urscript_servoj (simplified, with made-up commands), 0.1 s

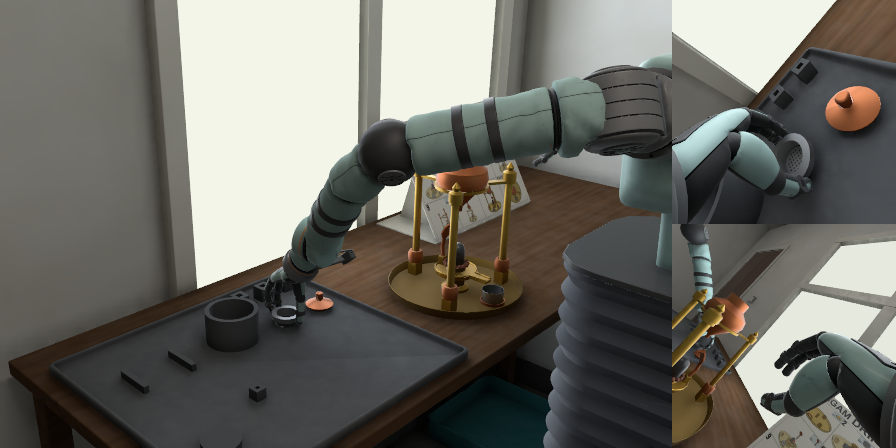R joints 6 63 -15 106 -51 39 95, 440 -249 242, 34 61 -72, 47 55 69, 33, tips 13 17 104, 20 61 105, 5 62 105. L joints 69 50 -111 63 51 -17 81, 581 343 27, 0 0 -100, -100 0 0, 51, tips 13 -7 105, 20 -70 105, 5 -71 105. Torso joints 328. Base. Camera -377 1195 698, 65 -67 -36, -72 -70 0
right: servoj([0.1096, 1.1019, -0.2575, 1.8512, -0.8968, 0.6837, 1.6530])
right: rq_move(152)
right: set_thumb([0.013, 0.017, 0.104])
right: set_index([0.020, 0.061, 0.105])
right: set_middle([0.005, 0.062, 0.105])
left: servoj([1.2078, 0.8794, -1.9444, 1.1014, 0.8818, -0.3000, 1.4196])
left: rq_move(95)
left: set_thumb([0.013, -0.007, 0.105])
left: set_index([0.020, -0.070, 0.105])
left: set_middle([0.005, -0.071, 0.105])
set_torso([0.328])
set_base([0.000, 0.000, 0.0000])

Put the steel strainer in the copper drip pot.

right: rq_move(151)
right: set_index([0.021, 0.062, 0.105])
left: servoj([1.2219, 0.8945, -1.9455, 1.1265, 0.8893, -0.3123, 1.4199])
left: rq_move(142)
left: set_thumb([0.014, -0.018, 0.105])
left: set_index([0.020, -0.065, 0.105])
left: set_middle([0.005, -0.065, 0.104])
set_base([0.000, 0.000, -0.0002])
